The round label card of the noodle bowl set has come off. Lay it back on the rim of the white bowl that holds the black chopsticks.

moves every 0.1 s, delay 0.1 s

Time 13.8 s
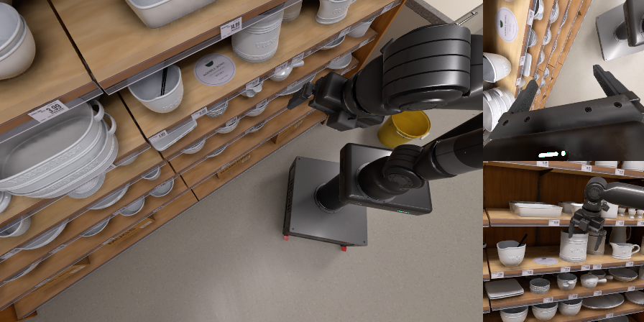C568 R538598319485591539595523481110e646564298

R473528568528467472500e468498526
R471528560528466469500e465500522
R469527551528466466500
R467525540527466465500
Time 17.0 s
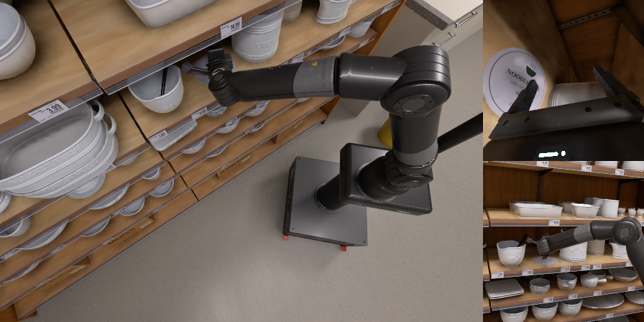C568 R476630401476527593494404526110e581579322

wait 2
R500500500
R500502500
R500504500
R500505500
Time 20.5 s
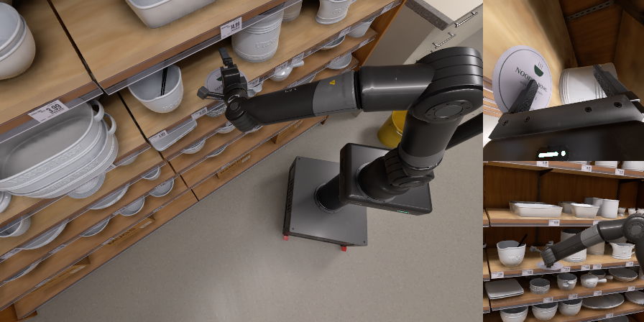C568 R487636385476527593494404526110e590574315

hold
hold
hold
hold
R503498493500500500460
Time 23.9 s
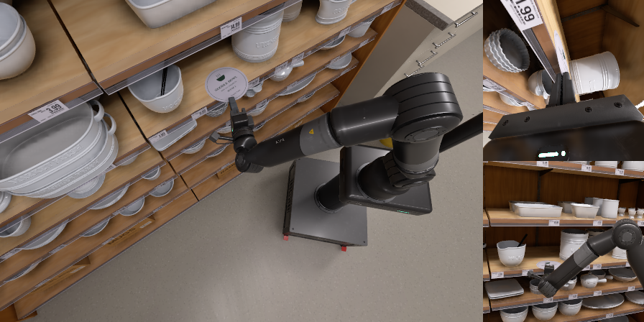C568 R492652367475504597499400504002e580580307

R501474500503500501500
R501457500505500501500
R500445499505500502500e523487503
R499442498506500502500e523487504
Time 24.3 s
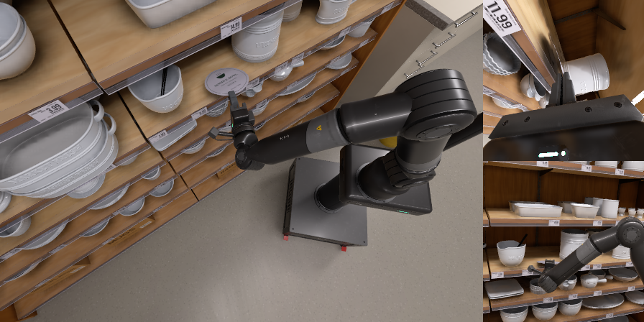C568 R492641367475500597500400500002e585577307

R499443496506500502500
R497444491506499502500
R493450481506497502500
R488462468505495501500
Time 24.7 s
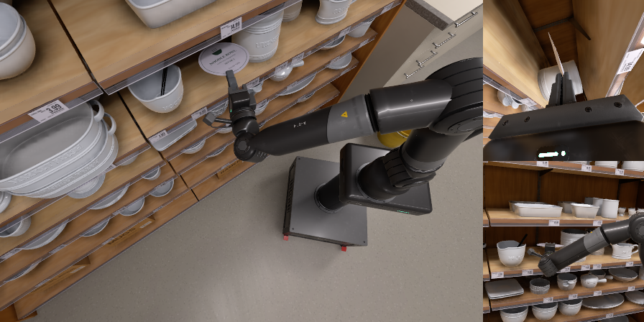C568 R492617365475492596502400492002e594572307

R483477456503494501500
R480489450502493501500
R480498451501493500500
R483502457501493500500
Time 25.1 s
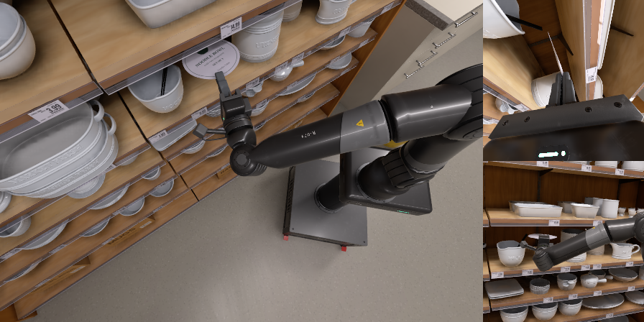C568 R485606348467487594505401488002e595572303

R487502468501495500500e492504495
R491502479500497500500
R495501489500498500500
hold
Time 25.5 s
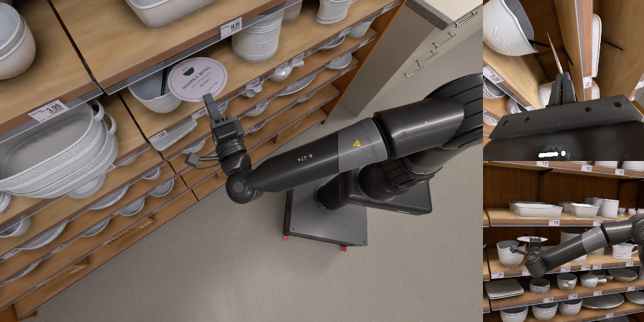C568 R479607334461487591505401488002e592574300

hold
hold
R494501501500501500500
R485502501500502500500
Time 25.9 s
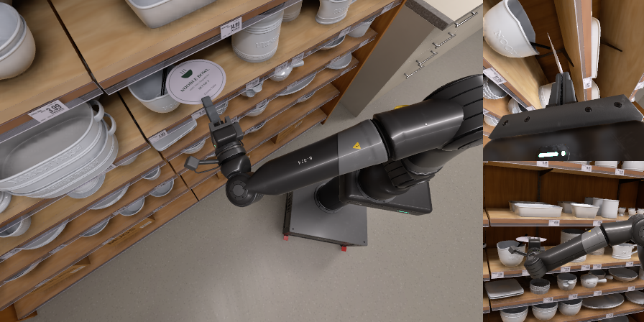C568 R478607333460486590505401488002e592574300

R471504503500505500500
R461506504500506500500
R455508506500507500500
R455508507501507500500
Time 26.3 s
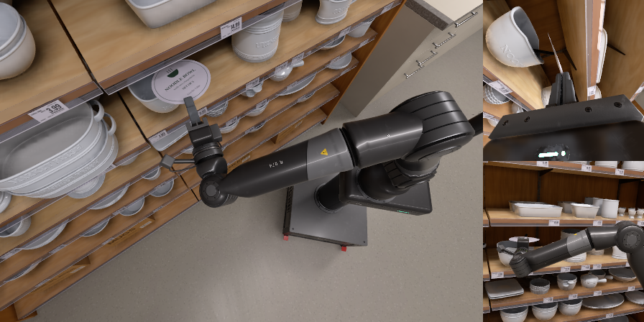C568 R465609334467487593504401488002e580581298

R456510509501506500500e454540498
R459510511501505500500e457541502
R468510514500504500500
R476510513500503500500
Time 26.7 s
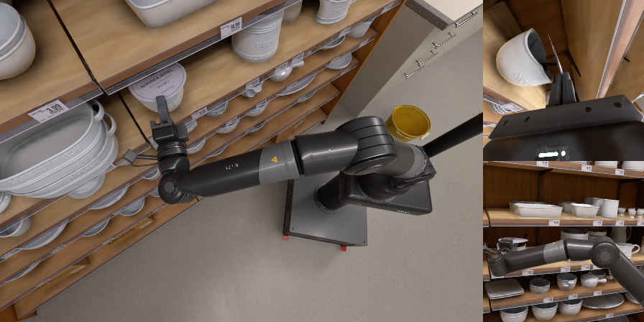C568 R447613339476487596503401487002e561597296

R486507511
R493506508
hold
hold
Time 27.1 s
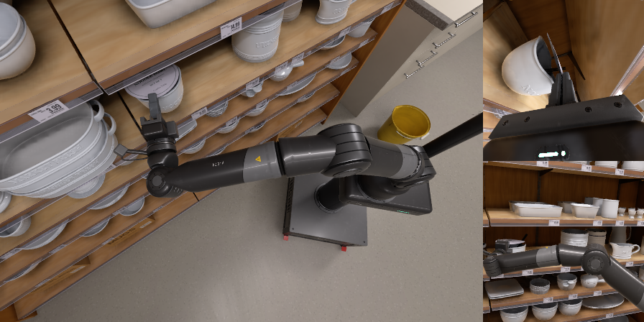C568 R442616343477487596503401487002e554606298

hold
R500500500
hold
hold
hold
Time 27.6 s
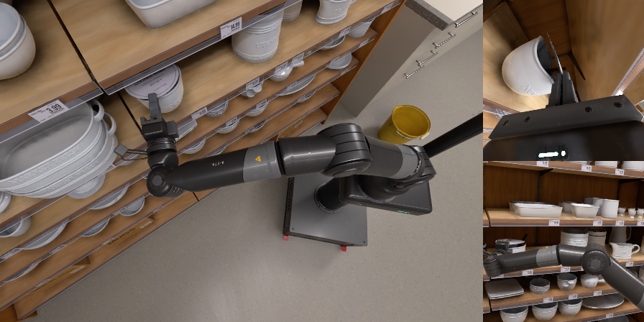C568 R442616343477487596503401487002e554606298

R500500501
R501501502
R501503502
R501504502
R500506501
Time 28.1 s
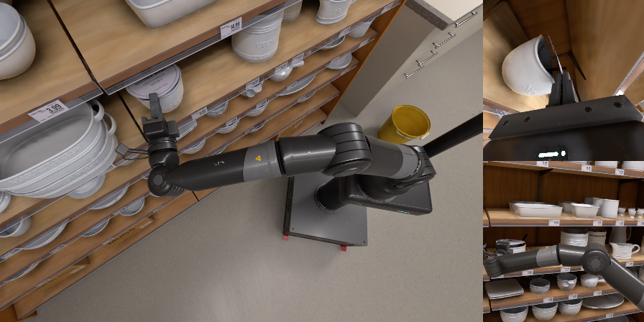C568 R442617344477487596503401487002e554605298

R500506501
R500506500
R500505500
R500505500
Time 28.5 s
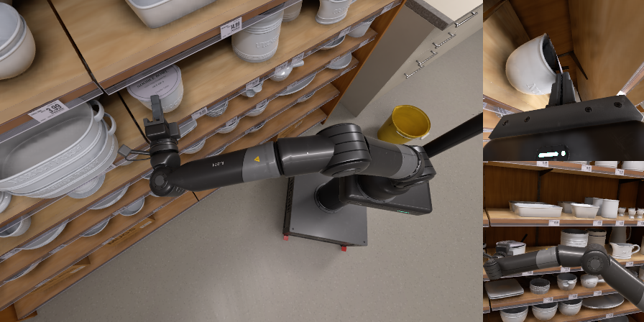C568 R443620344477487596503401487002e554606298

R500504500
R500503500500501500518
hold
R500500500
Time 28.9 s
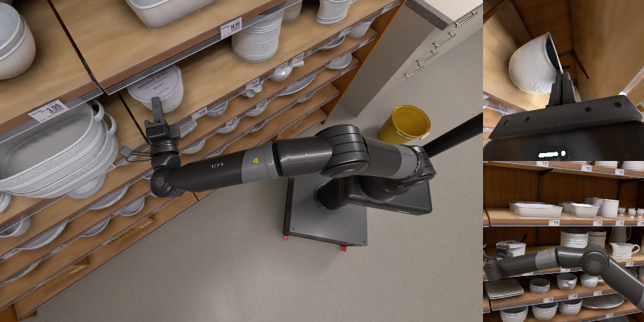C568 R442621344478487597503401487002e553607298

hold
hold
hold
hold
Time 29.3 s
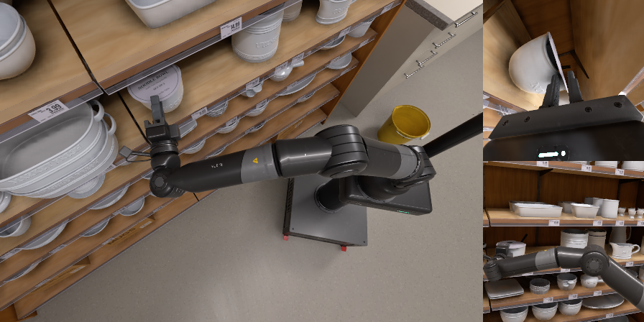C568 R442621344478487597503401487020e553607298

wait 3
R502500495
R504499489500500500531
R508499479
R513499471
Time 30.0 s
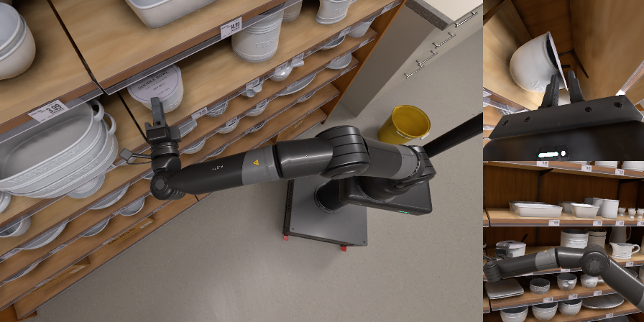C568 R443621342478487597503401487020e554606297

R518498464
R522497464e514486488
R524498464500500500500e515485490
R524497467
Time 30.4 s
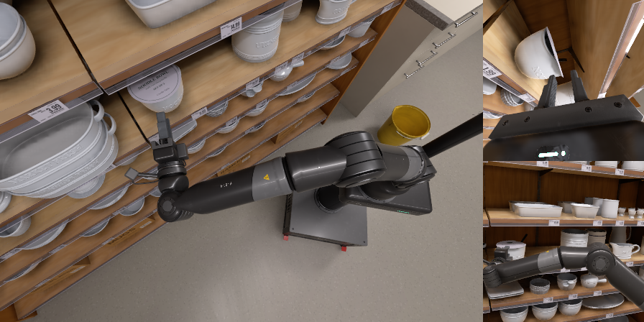C568 R450621328478487597502401487034e558602291

R519498475
R513499484
R506499493
hold
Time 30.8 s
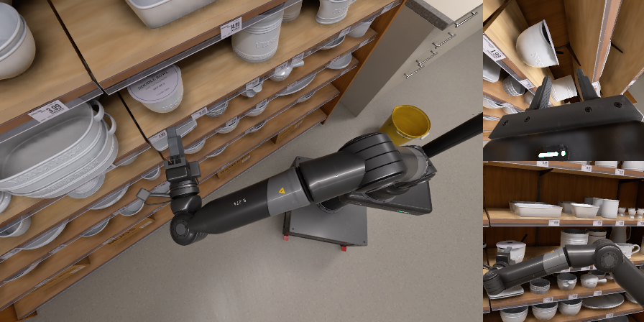C568 R458620317478487597503401487051e563597287

hold
hold
hold
hold
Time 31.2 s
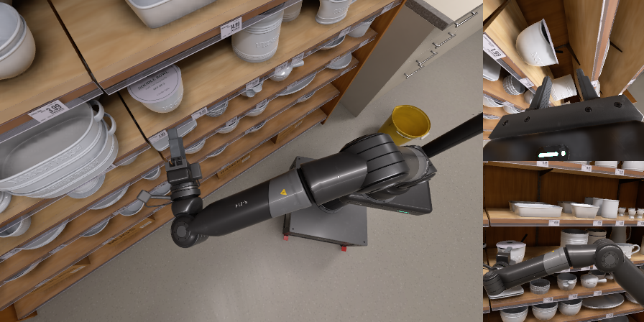C568 R458620317478487597503401487051e564597287

hold
hold
hold
hold
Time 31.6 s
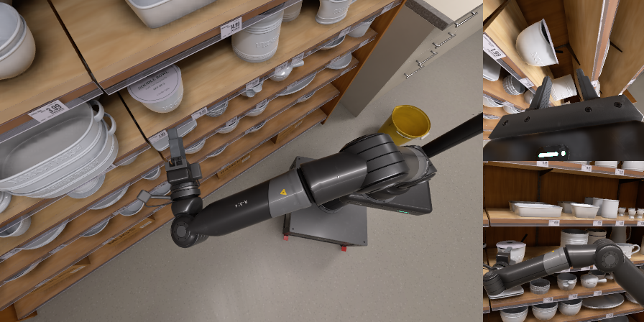C568 R458620317478487597503401487051e563597287

done
